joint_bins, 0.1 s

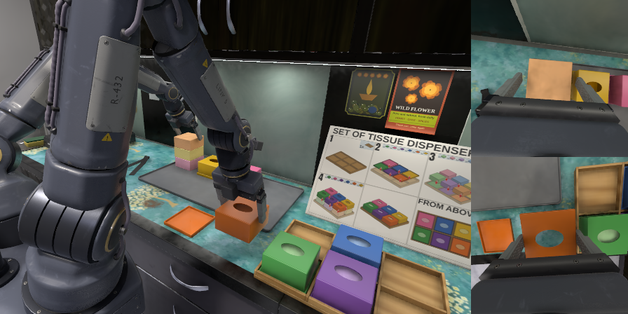R joints -29 12 -43 127 -18 23 -1, 392 -284 109, 30 0 -95, 1 -100 0, 100. L joints -21 49 -26 70 -6 34 9, 697 183 149, 51 3 -86, 4 -100 0, 110. Torso joints 526. Base. Camera -81 -565 462, 78 51 -36, 55 -83 3

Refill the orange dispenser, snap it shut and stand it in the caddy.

128 128 128 128 128 128 128 199 129 129 128 129 128 126 128 255 128 128 128 128
